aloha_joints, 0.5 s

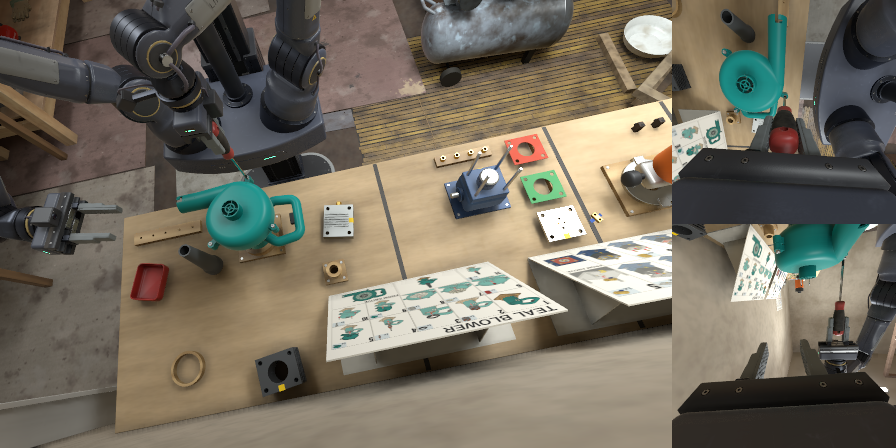R joints 52 23 27 105 54 83 -129, 405 -196 336, 18 98 -7, -98 18 -1, 45. L joints -44 13 6 101 -14 83 141, 281 28 347, 1 0 -100, -100 4 -1, 32. Torso joints 526. Base. Camera 714 242 888, -36 -3 -93, 19 98 -10
[-0.762, 0.224, 0.106, 1.765, -0.247, 1.440, 2.466, 0.29, 0.914, 0.393, 0.475, 1.841, 0.940, 1.455, -2.250, 0.41, 0.526, 0.000, 0.000, 0.000]

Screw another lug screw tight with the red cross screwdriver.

[-0.725, 0.231, 0.148, 1.774, -0.253, 1.429, 2.041, 0.20, 0.914, 0.394, 0.475, 1.840, 0.939, 1.455, -2.250, 0.41, 0.526, 0.000, 0.000, 0.000]
